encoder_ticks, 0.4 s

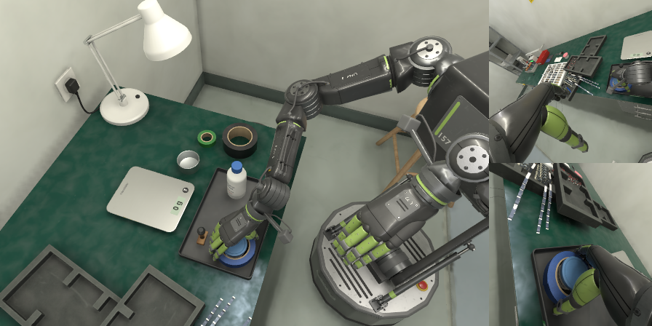R joints 64 25 -78 75 37 -63 57, 620 -116 19, -1 -1 -100, 100 0 -1, 96, tips 16 -12 123, 21 113 120, 4 110 125, -12 105 122, -28 102 104. L joints 115 33 -84 111 -100 93 -103, 458 79 360, 0 0 -100, -100 0 0, 96, tips 15 12 123, 21 -106 124, 4 -106 125, -13 -107 122, -28 -104 102. Torso joints 367. Camera 780 202 955, -27 -49 -83, -90 44 3
2780,2331,1165,2898,2470,1336,2698,96,16,-12,123,21,113,120,4,110,125,-12,105,122,-28,102,104,3357,2421,1095,3305,916,3109,875,96,15,12,123,21,-106,124,4,-106,125,-13,-107,122,-28,-104,102,367

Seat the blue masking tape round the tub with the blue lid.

2779,2331,1165,2897,2470,1336,2698,96,15,-24,117,21,121,114,4,115,121,-12,113,118,-28,110,98,3357,2421,1095,3305,916,3109,874,96,15,12,123,21,-106,124,4,-106,125,-13,-107,122,-28,-104,102,367
